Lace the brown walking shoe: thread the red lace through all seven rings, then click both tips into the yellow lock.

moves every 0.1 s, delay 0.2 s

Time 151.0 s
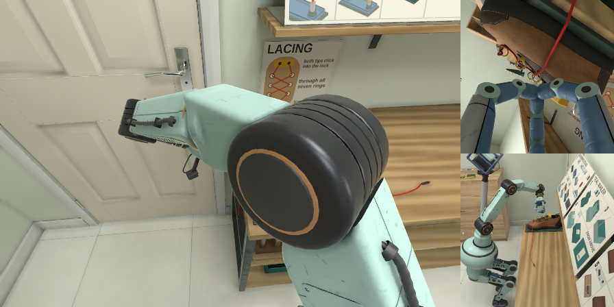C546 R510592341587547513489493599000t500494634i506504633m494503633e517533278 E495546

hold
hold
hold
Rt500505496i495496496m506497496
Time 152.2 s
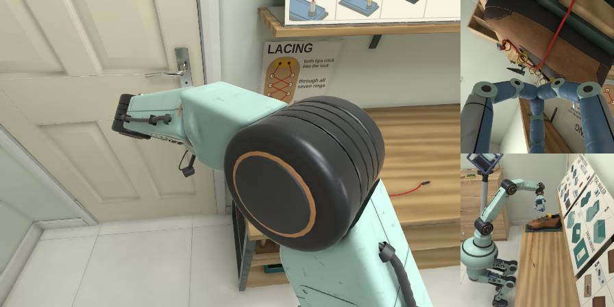C546 R509590340588547513489493599002t500491632i508505632m492505632e516533278 E495546

Rm499501501
Ri500499500m500500501
Rm501499500
hold
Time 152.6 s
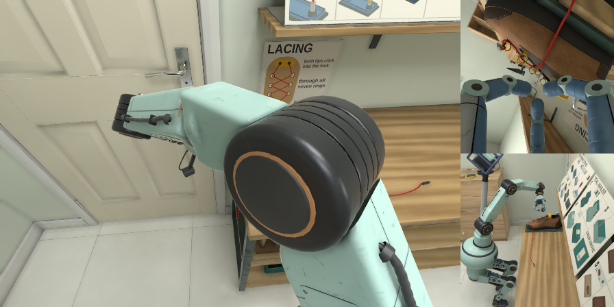C546 R509590340588547513489493599017t500483633i514508633m486509632e516533278 E495546

hold
hold
R490511494499495501500t500496500i503502500m496502500
R479523487498490502500
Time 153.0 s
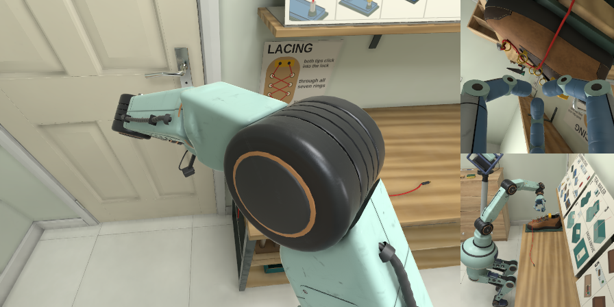C546 R509590340588547513489493599016t500484633i514508633m486508633e516533278 E495546

R470533481497487502500t500497500i503502500m497502500
R465541479496484502500
R469548482496485502500
R477552486496487502500
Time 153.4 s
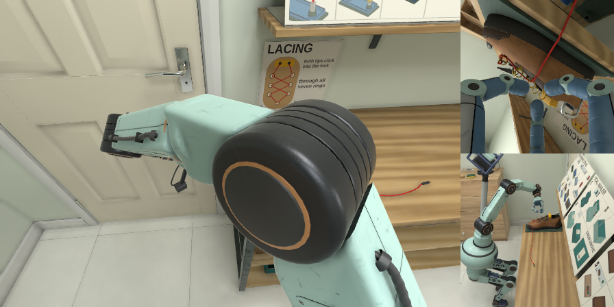C546 R501599336585549522477495597023t500480633i516509633m483510633e513533275 E495546

R489552493497491502500
R499549499499495501500
R506548504
R509548506
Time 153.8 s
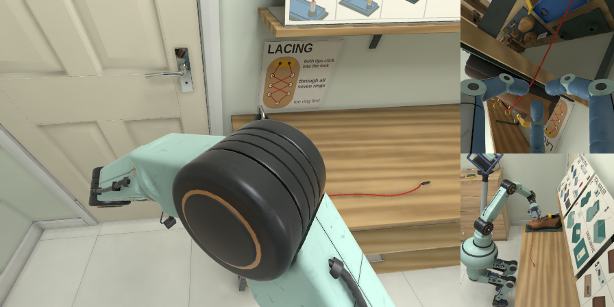C546 R491621330578551535459499591024t500480633i517510633m483510633e505538275 E495546

R511548507500500500500
R511547508
R512548507500499500500
R511546507
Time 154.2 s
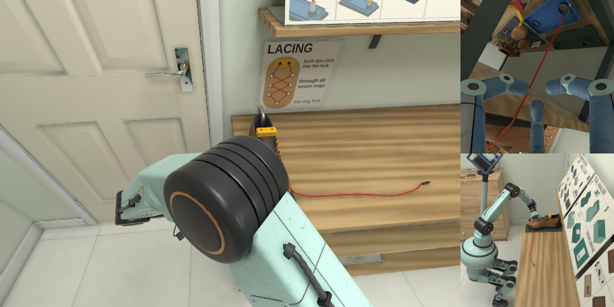C546 R494642332578551536458500591024t500480633i517510633m483510633e500548280 E495546

R509537506501500500500
R507529504
R504516502
hold
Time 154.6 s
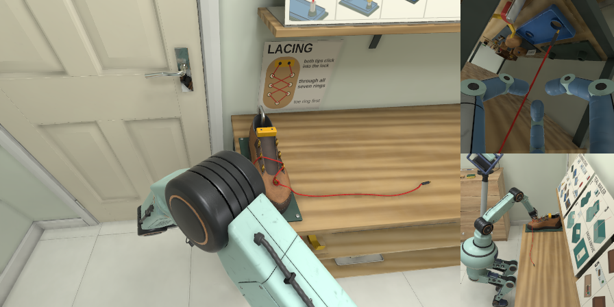C546 R499661335578550537458499591024t500480633i517510633m483510633e496560286 E495546

hold
hold
R504503502
R509506504499499499500
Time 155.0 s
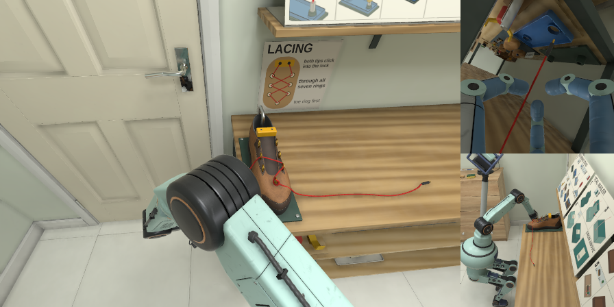C546 R500665336578550537458499591024t500480633i517510633m483510633e495562288 E495546

R514509506
R516510507
R515509507
R512508506
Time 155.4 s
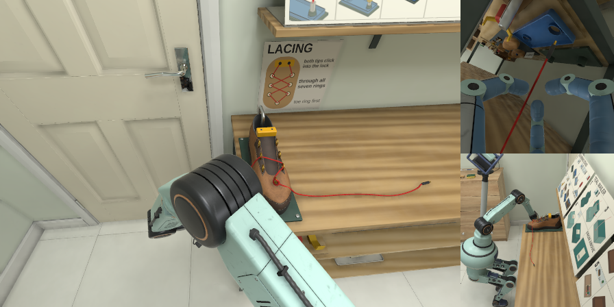C546 R503667337578550537457500590024t500480633i517510633m483510633e497563289 E495546

R509506504
R507504503
R504502502
hold
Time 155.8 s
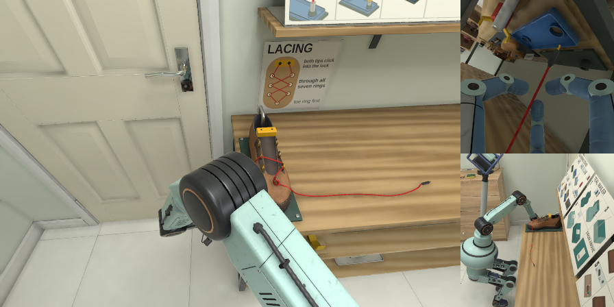C546 R509671340578550537457500590024t500480633i517510633m483510633e499565292 E495546

hold
Rt500505500i495497500m504497500
hold
Rt500505500m504497500
Rt500504500i495497500m505498500
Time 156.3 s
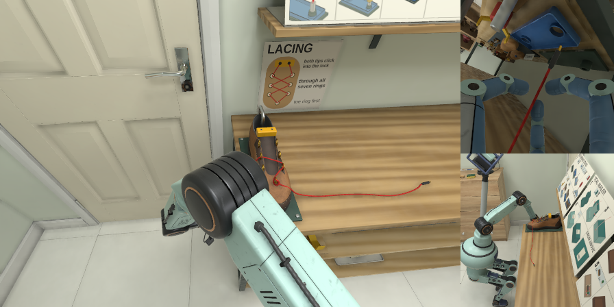C546 R510672340578550537457500590022t500481633i517510633m483510633e499565292 E495546

Rt500504500i495497500m505498500
Rt500504500i495497500m505498500
Rt500504500i495497500m504497500
Rt500504500i495497500m504497500
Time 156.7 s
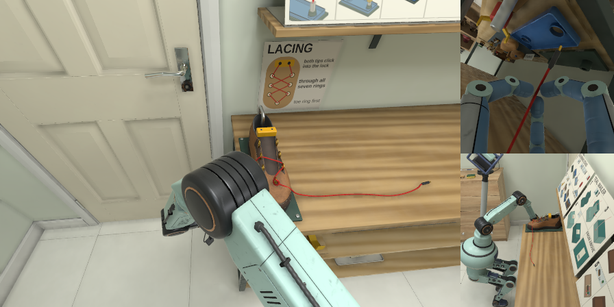C546 R510672340578550537457500590009t500487633i510506633m489507633e499565292 E495546

Rt500505500i495497499m504497500
Rt500505500i494497499m505497500
Rt500501499i498498498m505497499
Rm506496498
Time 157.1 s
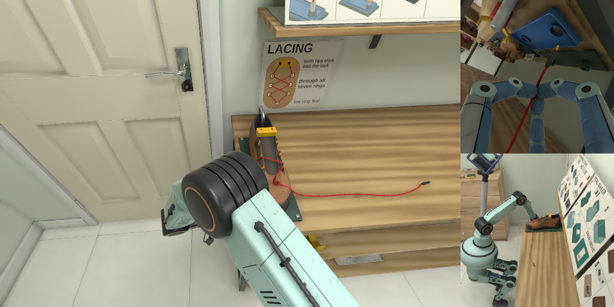C546 R510671340578550537457500590001t500490634i507504635m493504633e499565292 E495546

Rt500505496i494496495m504498496
Rt500508496i491495494m506497495
Rt500508495i491495493m506497494
hold
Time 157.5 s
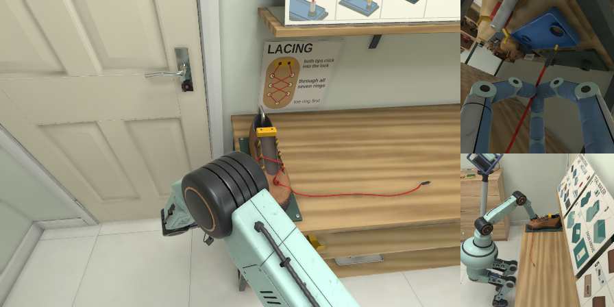C546 R510671340578550537457500590000t500490634i507504635m495503634e499565292 E495546

Rt500507496
hold
hold
hold
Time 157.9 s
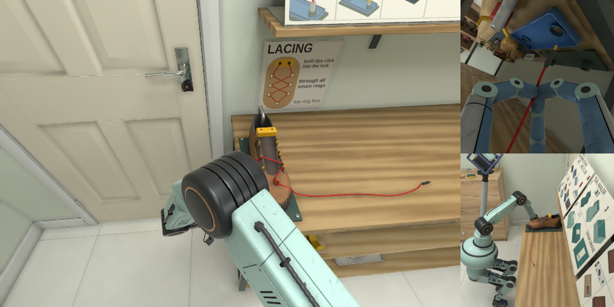C546 R510671340578550537457500590000t500491634i506504634m495503633e499565292 E495546

R495495500
R490490499
R488488498
R488489499
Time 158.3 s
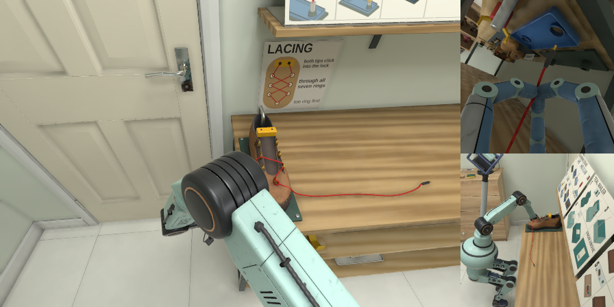C546 R509671340578550537457500590000t500492634i506505634m495504633e499565292 E495546

R488489499
R489489499
R493493499
hold
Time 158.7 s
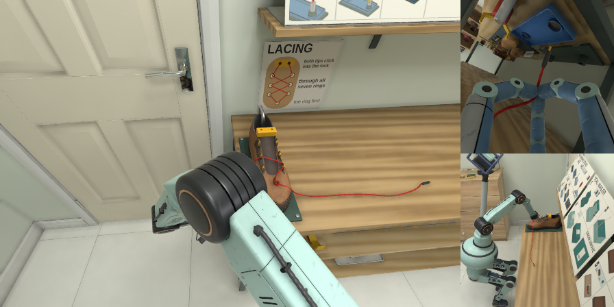C546 R504666340578550537457500590000t500492634i506505634m495504633e498563290 E495546

hold
hold
hold
hold
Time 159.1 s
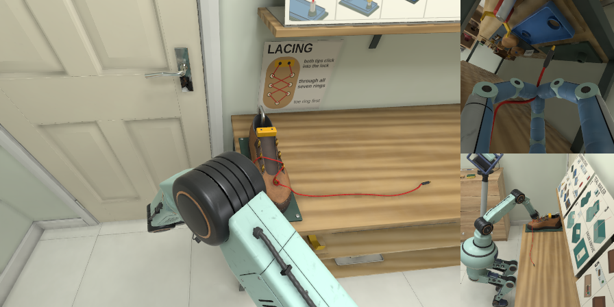C546 R502664340578550537457500590000t500492634i506505634m495504633e497562289 E495546

hold
hold
hold
hold
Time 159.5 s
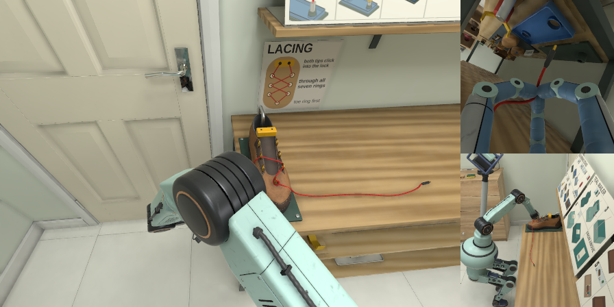C546 R502664340578550537457500590000t500492634i506505634m495504633e497562289 E495546

hold
R499498500
R496486500498500503500
R491471499497500506500
R488457499496500509500
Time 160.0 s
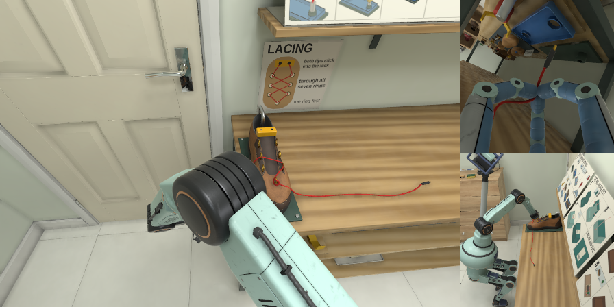C546 R502664340578550537457500590000t500492634i506505634m495504633e497562289 E495546

R485450499495501511500
R485445499494501513500
R486444499494500514500
R491443500494498515500
